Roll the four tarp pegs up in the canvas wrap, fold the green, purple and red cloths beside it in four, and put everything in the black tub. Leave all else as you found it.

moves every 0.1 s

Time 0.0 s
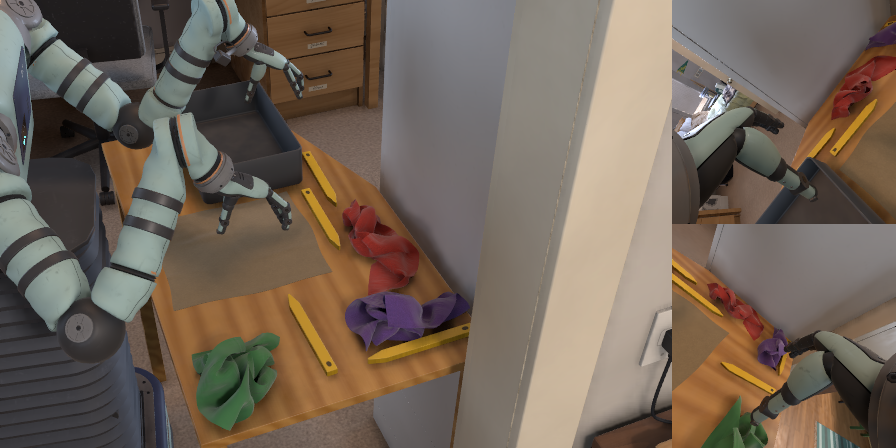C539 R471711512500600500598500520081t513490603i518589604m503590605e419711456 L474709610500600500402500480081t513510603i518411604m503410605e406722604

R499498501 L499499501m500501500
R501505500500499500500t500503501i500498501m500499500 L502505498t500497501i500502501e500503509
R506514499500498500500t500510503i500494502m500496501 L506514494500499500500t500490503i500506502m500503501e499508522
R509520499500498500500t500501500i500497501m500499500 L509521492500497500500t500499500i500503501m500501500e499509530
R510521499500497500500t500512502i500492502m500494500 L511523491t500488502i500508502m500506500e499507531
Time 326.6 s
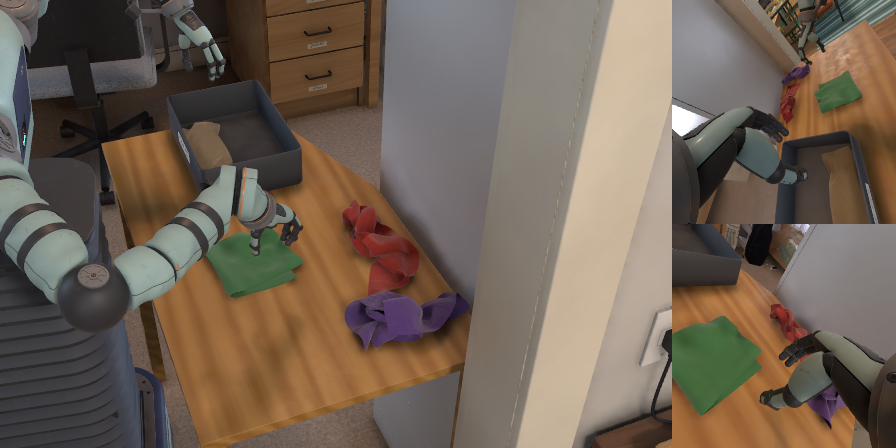C539 R476738532484598510578507562049t512509605i518570606m504570606e424692452 L437704625500600500417500556050t512492605i518429605m503429605e369658693

R504504507501485497500t500504500i500498500m500498500
R503504507502485497500t501509499i500494499m500495499
R503505506502485498500t500502500i500499500m500499500
R503505507501486498500t500499500i500499500m500499500
R503505507501486497500i500501500
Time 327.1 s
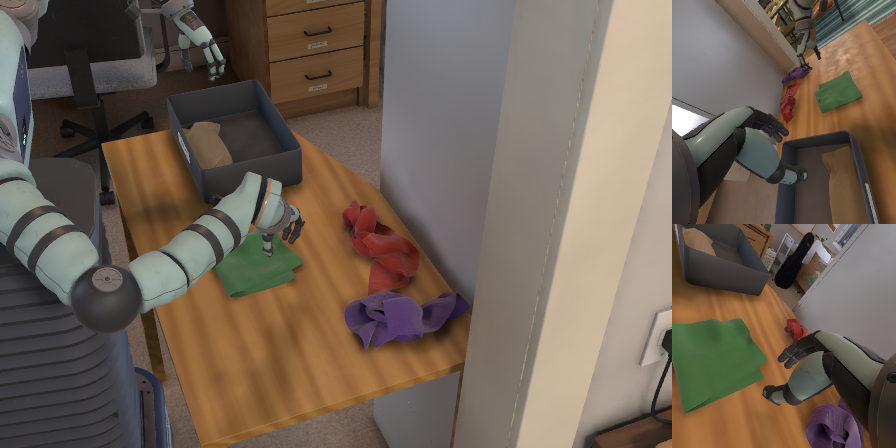C539 R479742537486599507555501583039t513515605i518566605m503566605e427697456 L437704625500600500417500556050t512492605i518429605m503429605e368658693

R502505507501485497500t500499500i500499500m500499500
R502506508501485497500
R503506508502485497500
R502506507502485497500t500505500i500497500m500498500
R502506507501486497500t500501500i500499500m500499500
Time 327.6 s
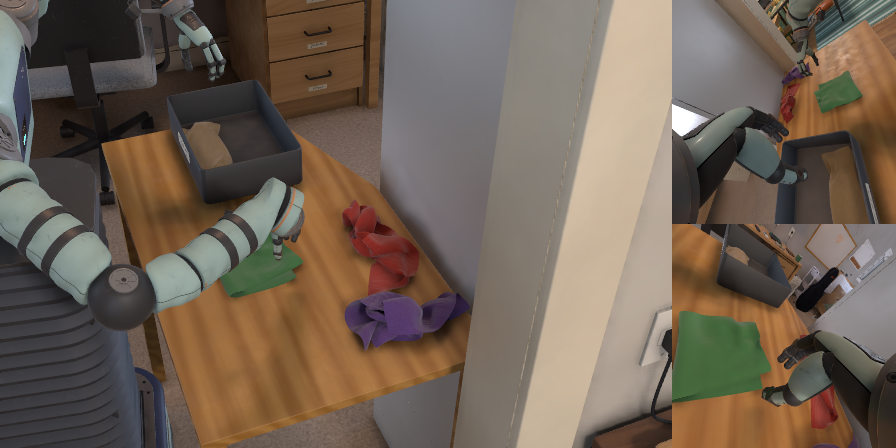C539 R481746541490599507529497596038t513514605i518564605m503565605e430702463 L437704625500600500417500556050t512492605i518429605m503429605e368658693

R502506507501486497500t500505500i500497500m500498500
R502507507501485498500t499500500i500499500m500499500
R501507507501485498500t500504500i500497500m500498500
R501507508501486497500t500500499i500499500m500498500
R501507508501486497500t501500500
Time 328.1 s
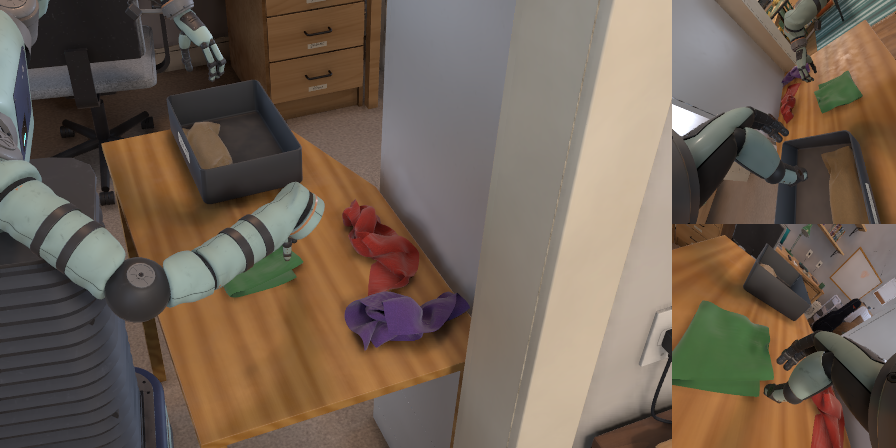C539 R482750545492599506502494600031t513518604i518561605m503562605e433706471 L437704625500600500417500556050t512492605i518429605m503429605e368658693

R501507508501485497500t500499500
R501508508502486498500
R501509509502486498500i500499500
R500510510502486499500i499500500
R500511511503486499500t500501500i500499500
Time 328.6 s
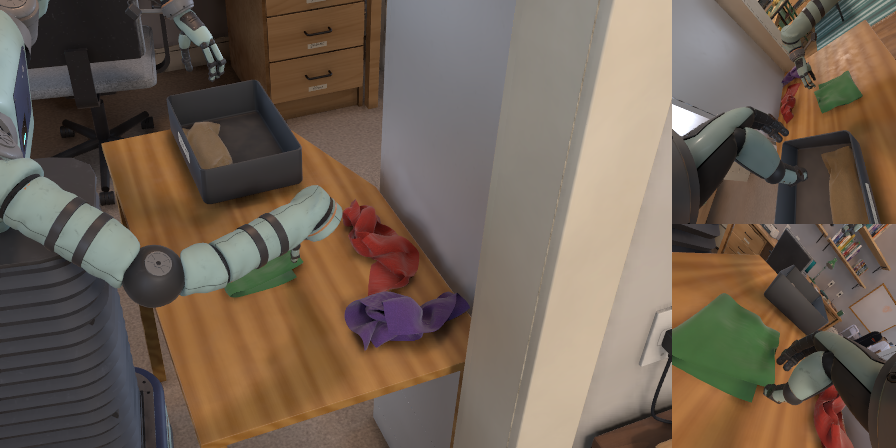C539 R483756550493599508474490596031t513517604i518561605m503562605e437709482 L437704625500600500417500556050t512492605i518429605m503429605e368658693

R501510511503486499500m500499500
R500510509502487499500
R499509507502487498500
R499509504503487498500
R499507501502492499500
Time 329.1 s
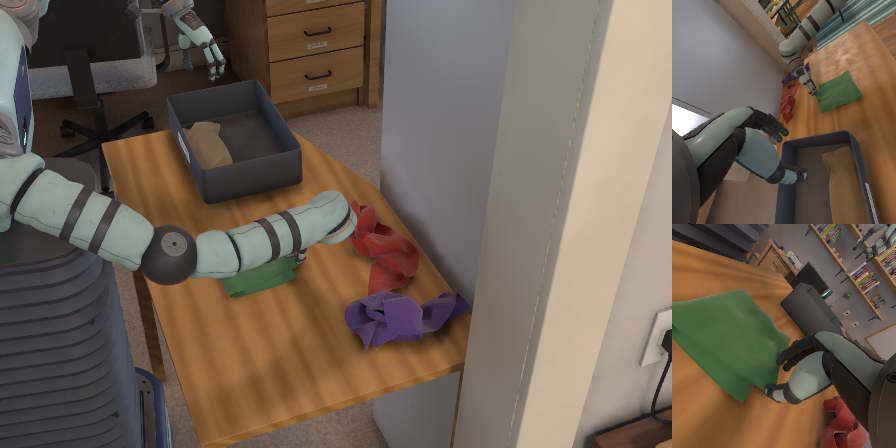C539 R484762555493599511452487587030t513518604i518560605m504561605e439710495 L437704625500600500417500556050t512492605i518429605m503429605e368658693

R499506500
R499506499
R499505499
R499503499
R499501499
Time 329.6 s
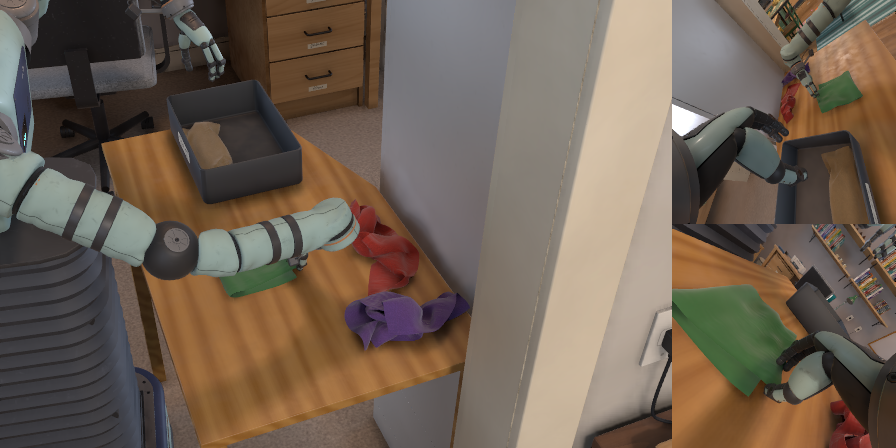C539 R484766555493599512448486584030t513518604i518560605m504561605e439711498 L437704625500600500417500556050t512492605i518429605m503429605e368658693

hold
Rt500502500i500498500m500498500
Rt500504500i500497500 L499499499
R499499500t501512497i500492498m500496499
Rt501519495i499488497m500493498
Rt501514496
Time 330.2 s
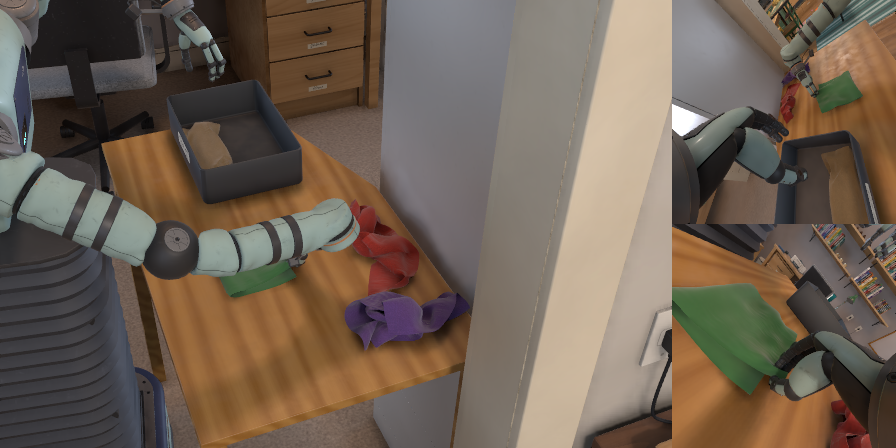C539 R484766555493599512448486584013t514529602i518552604m504556604e439711498 L437704625500600500417500556050t512492605i518429605m503429605e368658693

Rt501509497
Rt500504499i500496499m500497500
Rt500505499i500496499m500497500
Rt501507498i500494499m500496500
Rt501509497i500493498m500496499
Rt501509497i500491498m500496499
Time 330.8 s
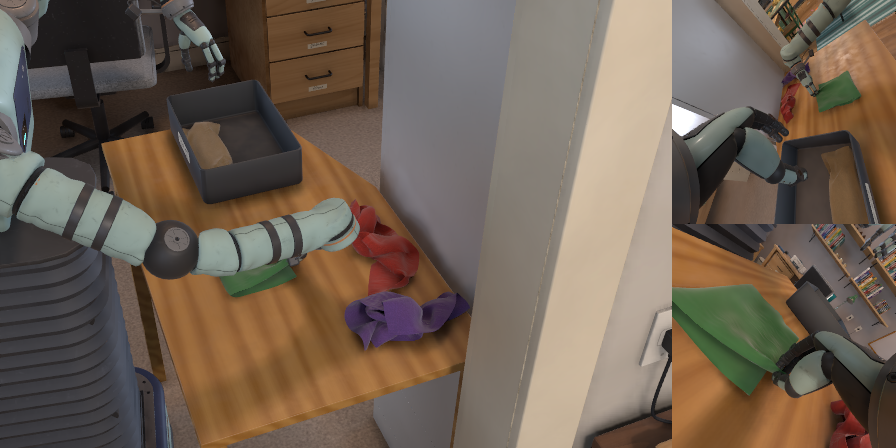C539 R484766555493599512448486584001t513536601i517548604m503550604e439711498 L437704625500600500417500556050t512492605i518429605m503429605e368658693

Rt501510496i500491497m500496499
Rm500496499
Rt502511496i499491497m500495499
hold
Ri499490496
Rt502513495i500489496m501494498
hold
hold
Rm500494497
Rt501514494i499488495
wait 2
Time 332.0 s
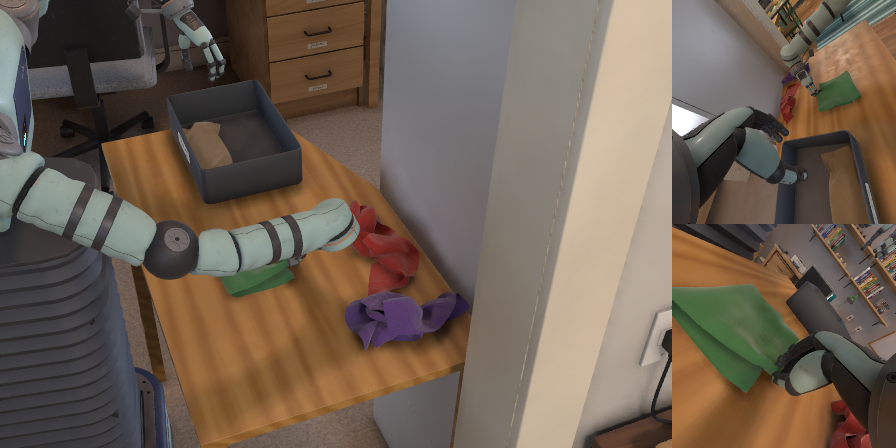C539 R484766555493599512448486584000t514535602i519547605m504548605e439711498 L437704625500600500417500556050t512492605i518429605m503429605e368658693

hold
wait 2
R498495498
R498491498
R498490497
R498491497
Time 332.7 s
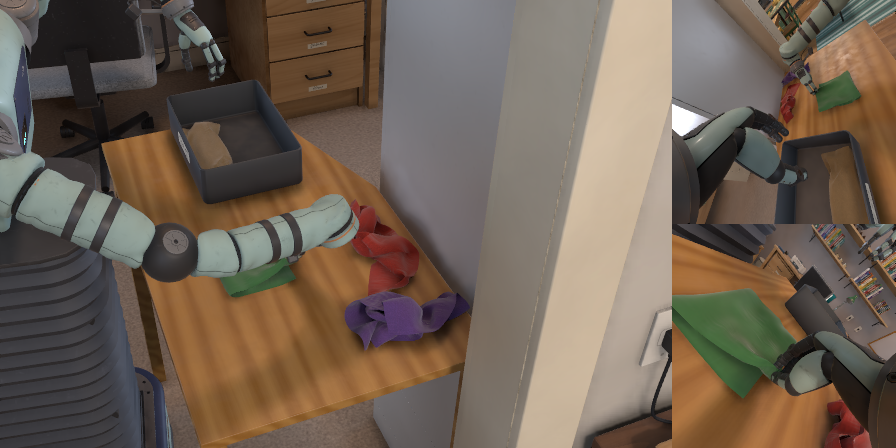C539 R484764554493599512448486584000t514535602i519547605m504549605e439711496 L437704625500600500417500556050t512492605i518429605m503429605e368658693

R498494495500502500500
R498495494500505500500
R497496493500506500500
R496496491500506500500
R495497490501506500500
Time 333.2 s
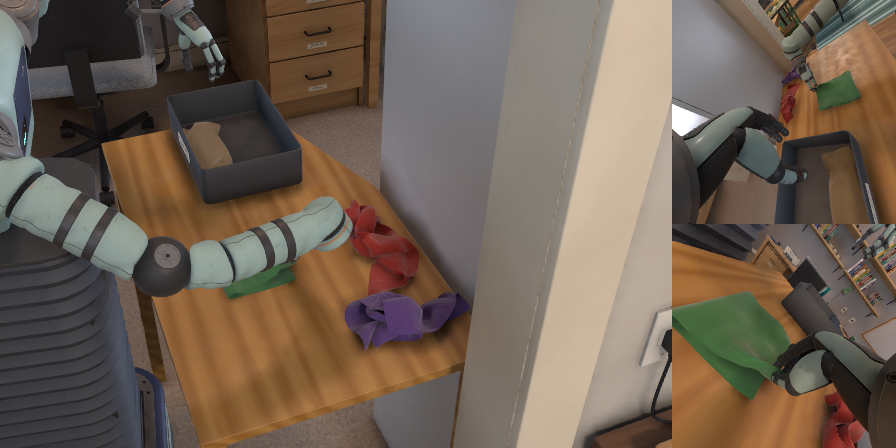C539 R483762551494599512455487588000t514535602i519547605m504549605e437712489 L437704625500600500417500556050t512492605i518429605m503429605e368658693

R496497490501507501500
R497497492500507501500
R497498493500506500500
R498499494500504500500
R498500495500502500500
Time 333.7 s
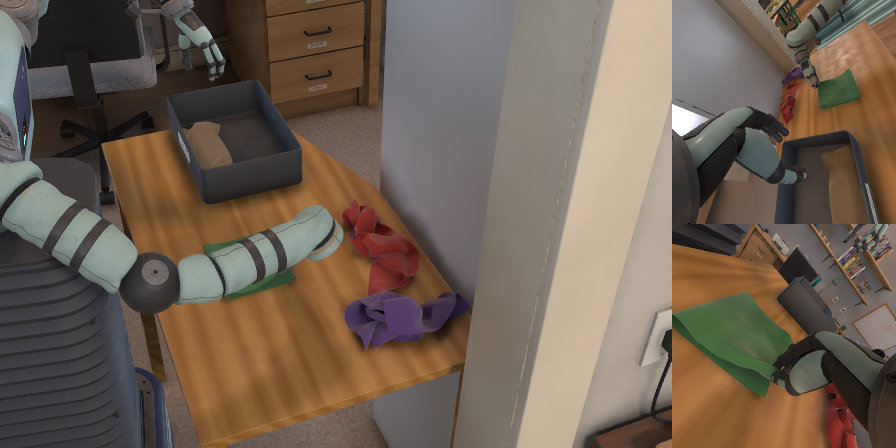C539 R482762547495599513466486593000t513535602i519547605m504549605e434713481 L437704625500600500417500556050t512492605i518429605m503429605e368658693

R499501496
R499502497500501500500
R499503497500502500500
R499504497
hold
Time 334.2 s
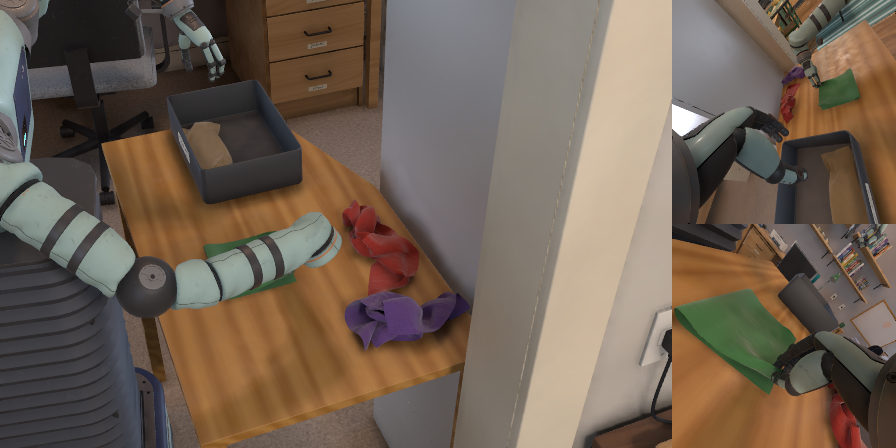C539 R482764545495599513468486594000t513535602i519547605m504549605e433714480 L437704625500600500417500556050t512492605i518429605m503429605e368658693

hold
hold
R500499501
R500500503
R500500502
R500499501
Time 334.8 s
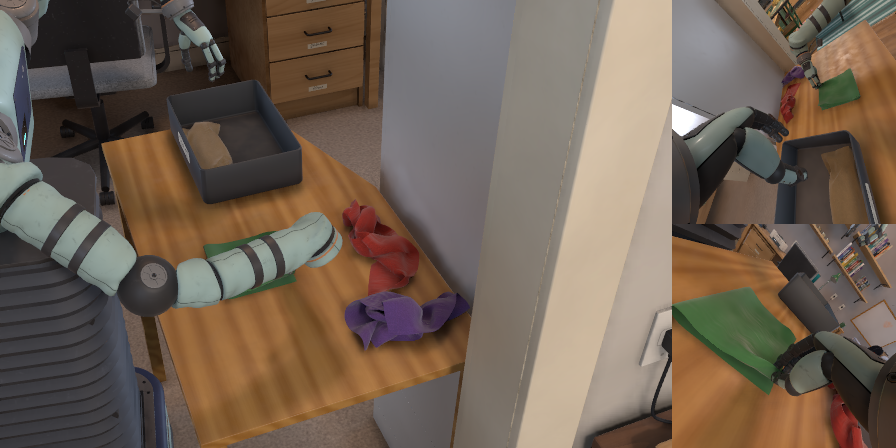C539 R482764546495599513468486594000t513535602i519547605m504549605e433714481 L437704625500600500417500556050t512492605i518429605m503429605e368658693

Rt501510497i498492497m500495498
Rt500499500i498500499m500500499
Rt499493502i499504500m500503500
Rt499491502i499505500
hold
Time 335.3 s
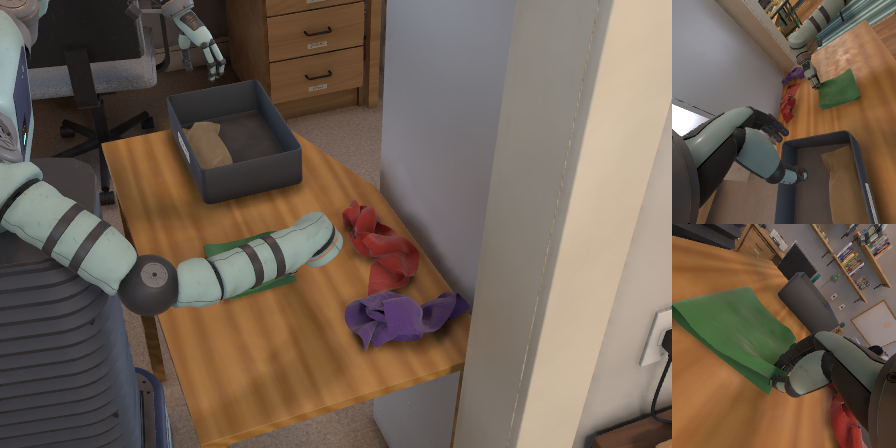C539 R482764546495599513468486594010t512529604i518551605m504551605e434714481 L437704625500600500417500556050t512492605i518429605m503429605e368658693

Rt500495501i500504501m500503501
R499498500t500496500i500503500m500503500
hold
Ri500501500
R499498500t500498500i500502500m500503500
Rt501497500i500503500m500504500
